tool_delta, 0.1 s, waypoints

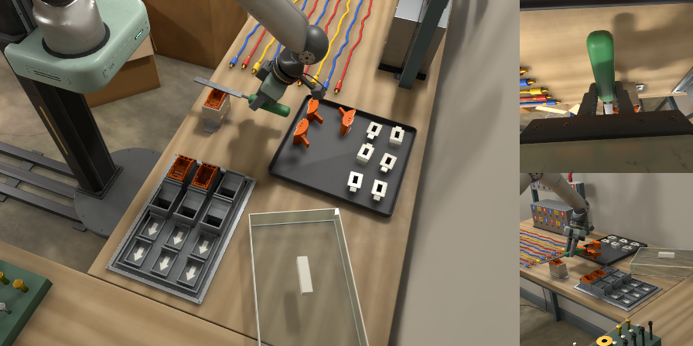R 7 750 739, -45 88 17, -35 0 -94, 26. Base. Camera 814, 1 82 57, 100 -2 0

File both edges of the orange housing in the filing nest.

R485502505500502500494 B500500500
